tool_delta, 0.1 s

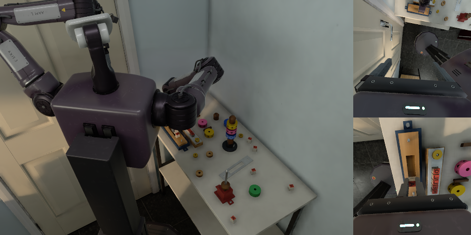R -66 1155 1131, 0 100 0, 87 0 49, 17. L -328 642 1022, 0 100 0, 56 0 -83, 110. Base. Camera 1227, -4 69 73, 100 5 0

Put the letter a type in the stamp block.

R500501506500500500483 L500500500500500500500 B500500500
